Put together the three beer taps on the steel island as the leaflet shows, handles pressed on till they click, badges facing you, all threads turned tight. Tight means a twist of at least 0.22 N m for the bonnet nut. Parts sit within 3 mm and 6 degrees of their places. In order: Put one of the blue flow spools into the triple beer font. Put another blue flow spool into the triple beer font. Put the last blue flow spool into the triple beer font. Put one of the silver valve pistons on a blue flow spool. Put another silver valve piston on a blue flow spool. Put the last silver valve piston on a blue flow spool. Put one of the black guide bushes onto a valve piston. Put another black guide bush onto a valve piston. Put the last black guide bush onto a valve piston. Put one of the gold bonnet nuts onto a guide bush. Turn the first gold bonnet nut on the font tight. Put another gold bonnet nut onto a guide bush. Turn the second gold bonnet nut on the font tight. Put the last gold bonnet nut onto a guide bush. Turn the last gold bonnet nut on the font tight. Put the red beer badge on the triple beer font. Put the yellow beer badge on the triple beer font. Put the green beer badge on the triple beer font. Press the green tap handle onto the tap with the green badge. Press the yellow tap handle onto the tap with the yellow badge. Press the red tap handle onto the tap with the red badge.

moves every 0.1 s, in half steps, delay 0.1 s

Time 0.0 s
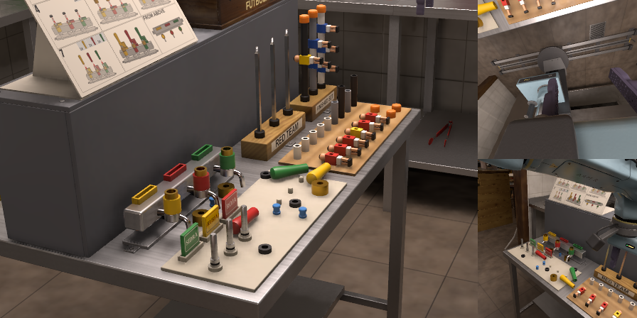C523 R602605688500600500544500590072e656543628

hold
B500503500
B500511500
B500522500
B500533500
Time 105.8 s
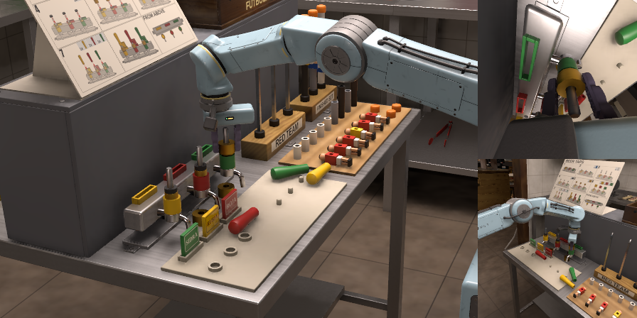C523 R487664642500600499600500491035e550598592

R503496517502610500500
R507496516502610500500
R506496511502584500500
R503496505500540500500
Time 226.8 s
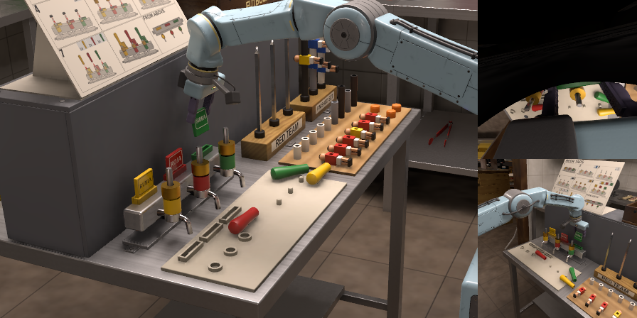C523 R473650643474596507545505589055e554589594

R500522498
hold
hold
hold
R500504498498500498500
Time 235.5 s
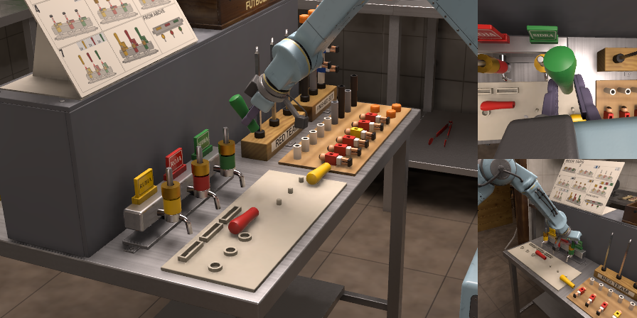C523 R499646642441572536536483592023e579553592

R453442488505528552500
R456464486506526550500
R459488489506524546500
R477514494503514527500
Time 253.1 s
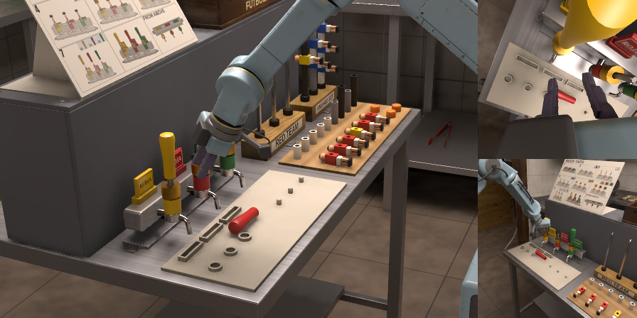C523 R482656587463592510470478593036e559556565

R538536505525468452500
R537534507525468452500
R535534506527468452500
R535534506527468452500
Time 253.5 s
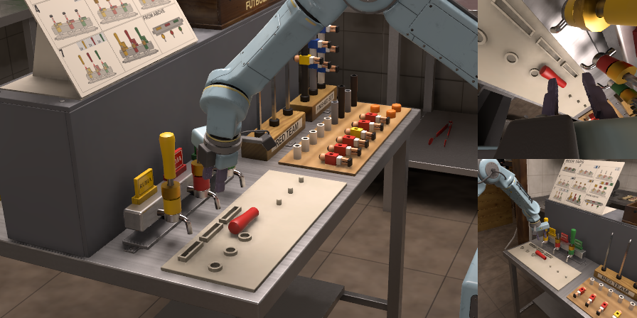C523 R490664588494597523440478577036e552562557

R537534507527468452500
R537534508524468453500
R535534508524470455500
R533534510521474461500
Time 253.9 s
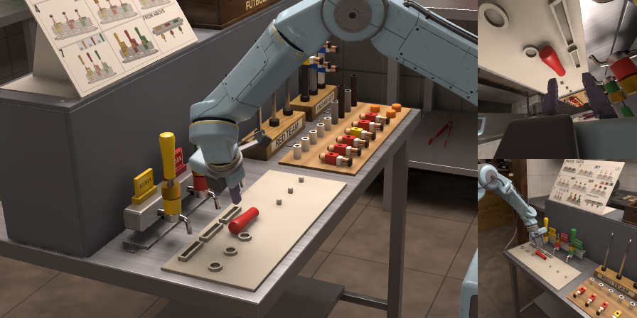C523 R498671590519588543418491556036e544572549

R522532512512484476500
R516524513506494489500
R507514509503498496500
hold
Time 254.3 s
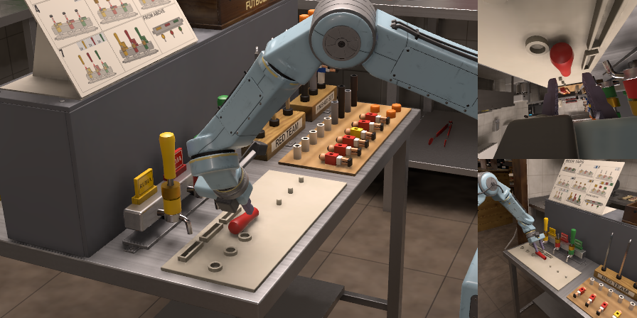C523 R503677593528581552412500547036e541577546

hold
hold
R503510505500500500494
R508520512
R509526516
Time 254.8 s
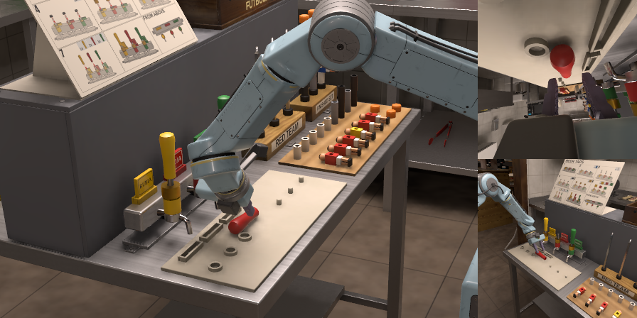C523 R503679593528580553411500546029e541579547

R507524516
R508522514
R506518511
R503510507
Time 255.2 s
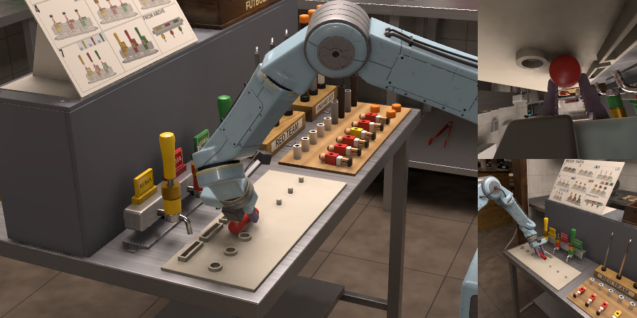C523 R505684596528581552412500547030e540581549

hold
hold
R498500502500500500485
hold
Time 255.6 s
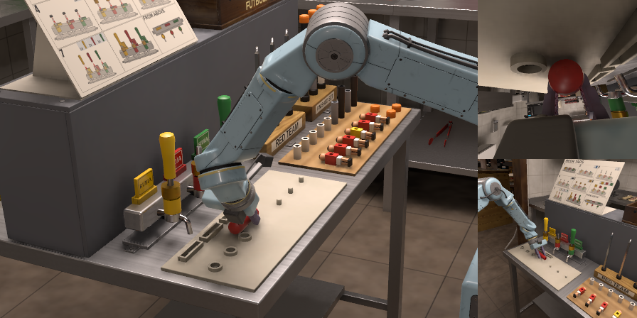C523 R505685597528581553411500547028e540582549

R498500502
hold
hold
hold
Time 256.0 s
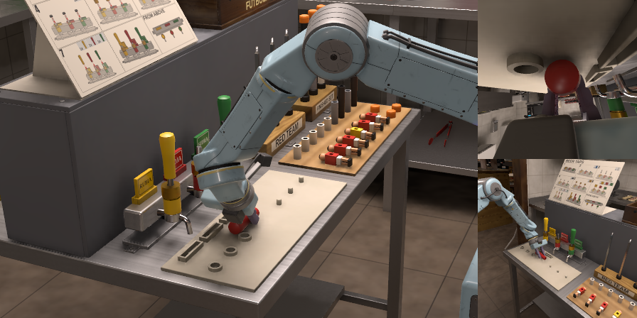C523 R505685597528581552411500547023e540582549

R500484500
R500468500500502502500
R491448505495514515500
R480438511491524531500
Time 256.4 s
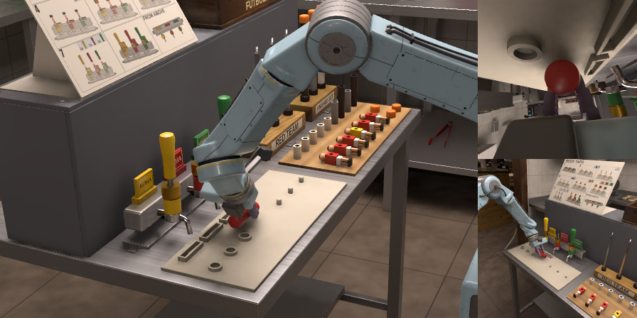C523 R504679597526582551414497550023e542577550

R471438515487532542500
R469448515484536546500
R469454515484536548500
R471456515486536548500
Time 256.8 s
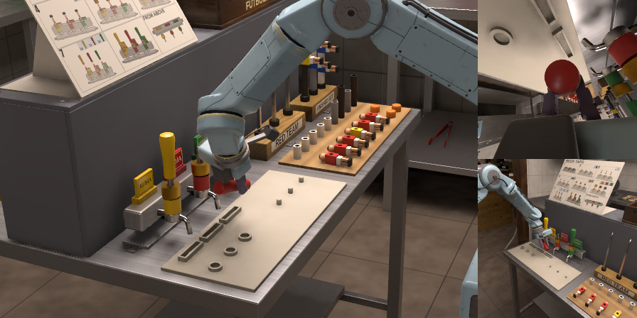C523 R497667601508593537433478571023e550566558

R471456513486538548500
R471458513484536546500
R469456515484536548500
R471456515484536548500
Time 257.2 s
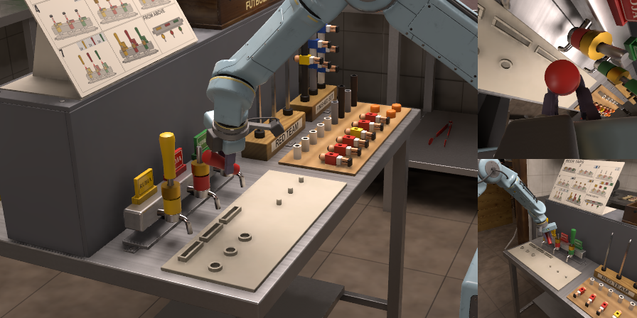C523 R491657604483595527467469589023e558557564

R471456513486536548500
R471454515486536548500
R471452517486536546500
R471452517484536546500
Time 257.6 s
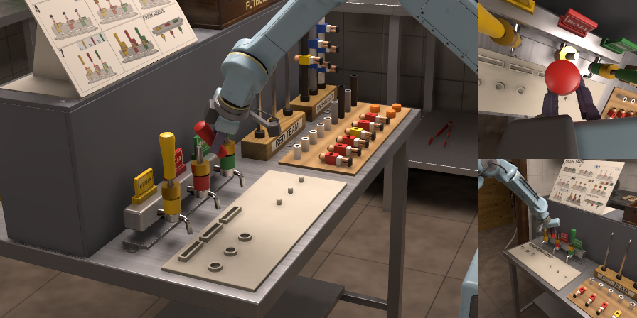C523 R485647607457587525503474596023e564552567

R471452517486536548500
R470454519486536548500
R470470521486536546500
R472492520487532540500
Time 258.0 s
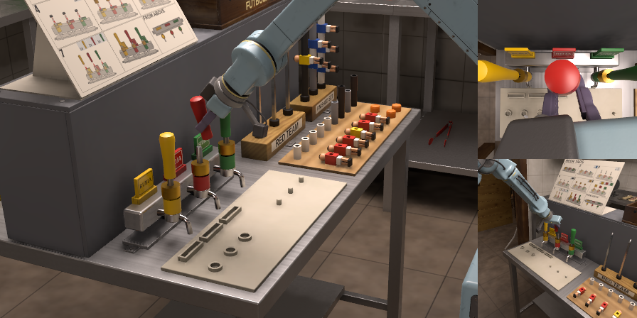C523 R478638611437571531536492593023e567550568

R484516511492518525500
R493528505498508512500
R498520502
R500508498500500500500
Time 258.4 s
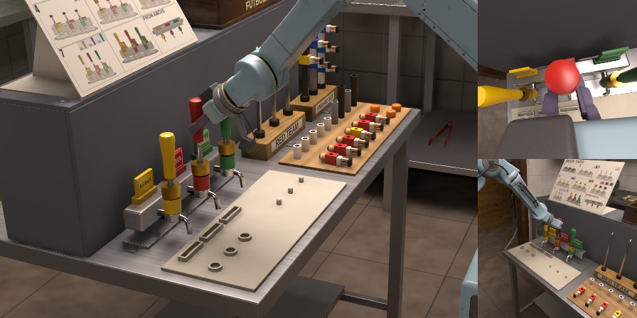C523 R476642613432564535545500589023e564553570

hold
hold
hold
R500504500
R502508500
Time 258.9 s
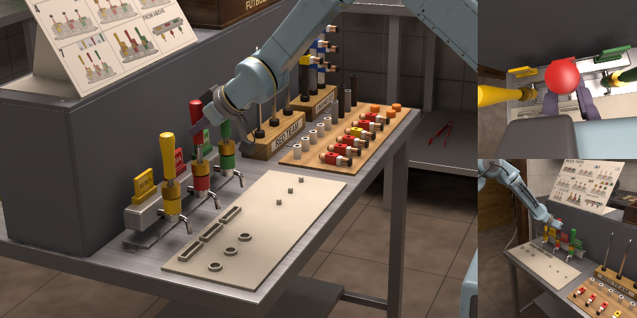C523 R476642613432564535545500589023e564553570

R502512500
R500512500
R500510500
R500510498
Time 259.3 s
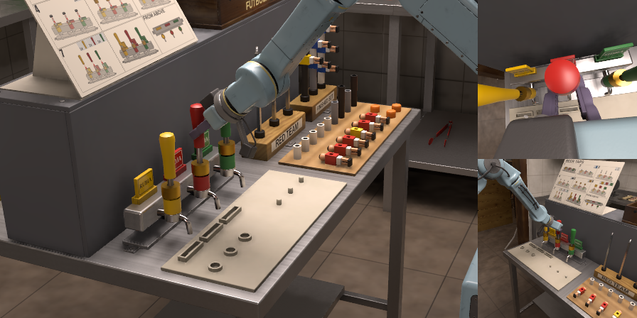C523 R476644613432564535545500589023e563554571

R500512498
R500512500
R500512502
R500512500
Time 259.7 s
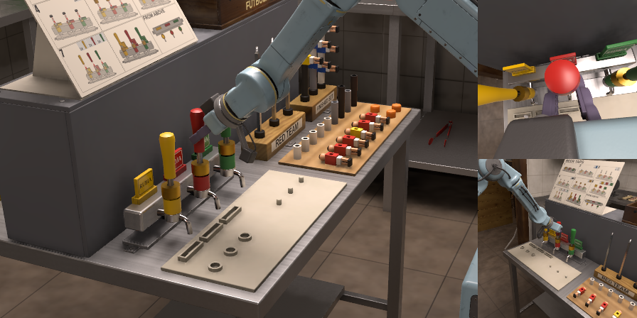C523 R476647613432564535545500589023e562556571

R500510500
R500506500
hold
hold
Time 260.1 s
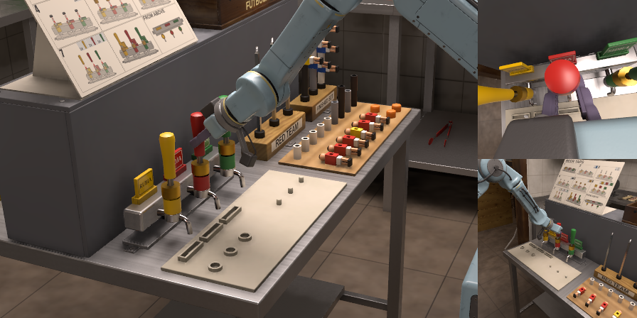C523 R476648613432564535545500589023e562556572

R500510500
R500518500
R500526500
R500532500
hold
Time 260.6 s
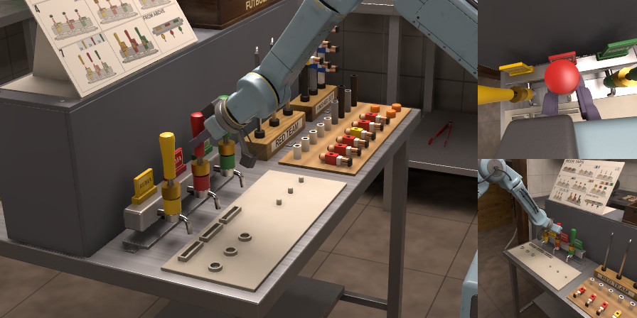C523 R476649613431563536545499589023e561557572

hold
R500524500
R500516500
R500506500
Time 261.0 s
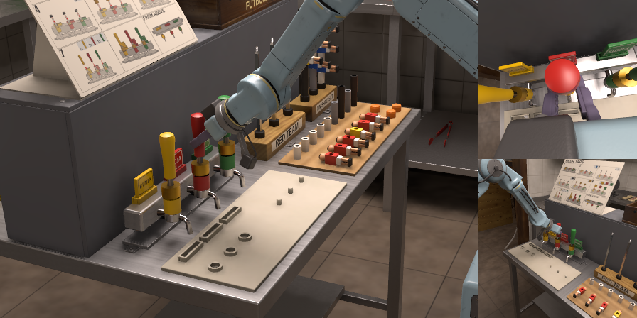C523 R476649613431563535545499589023e561557572

R500500500
R502498500
hold
R500498498
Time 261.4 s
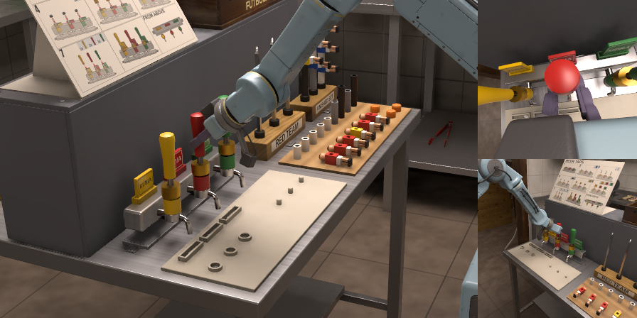C523 R476649613431564535545500589023e562556572

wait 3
R500496498
hold
hold
R500500500
hold
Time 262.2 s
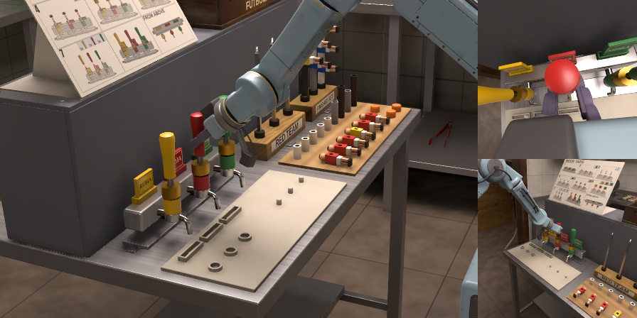C523 R476649613432564535545500589023e562556572

hold
hold
R502500500500500500512
hold
hold
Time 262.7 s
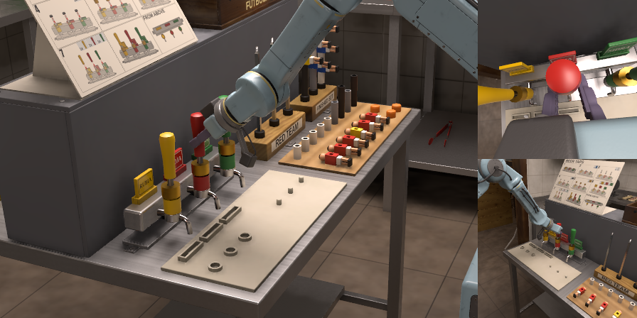C523 R476648613432564535545500589036e562556572

R500500500
R503496496
R512484490
R530470481
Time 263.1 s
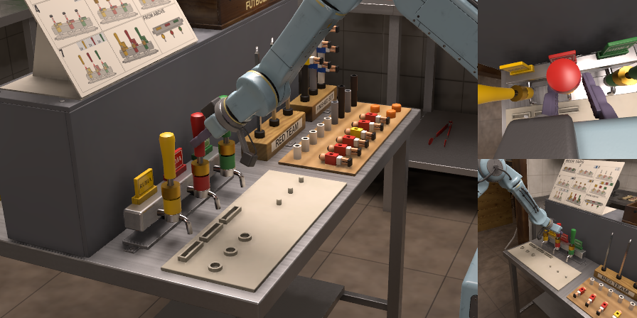C523 R477647612432564535545500589035e563555571

R553456473
R571446466
R578442463
R571452468
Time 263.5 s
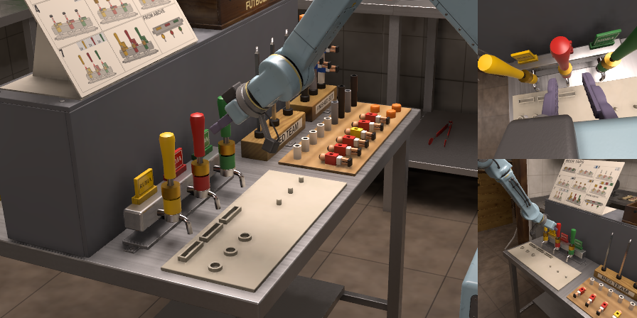C523 R491636605431564535545500589035e575542565

R555468475
R533484485
R513496494
R502500498
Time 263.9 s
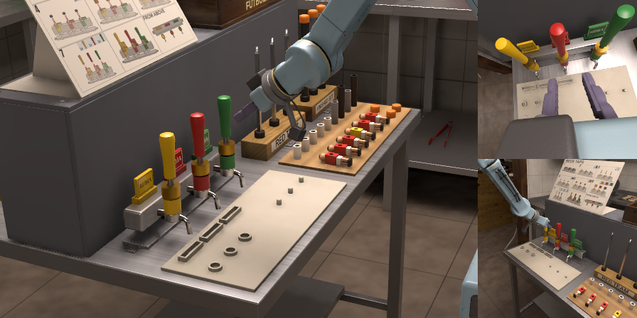C523 R499631602432564535545500589035e582536562

hold
hold
hold
hold
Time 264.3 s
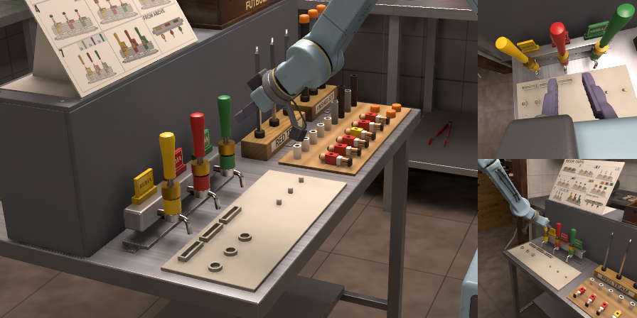C523 R499632601432564535545500589035e582536562

hold
hold
hold
hold
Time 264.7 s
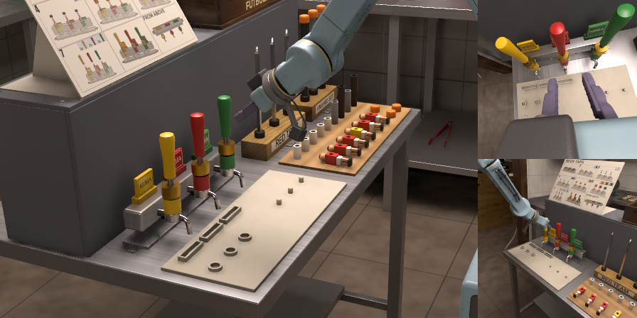C523 R499632601432564535545500589035e582536562

done
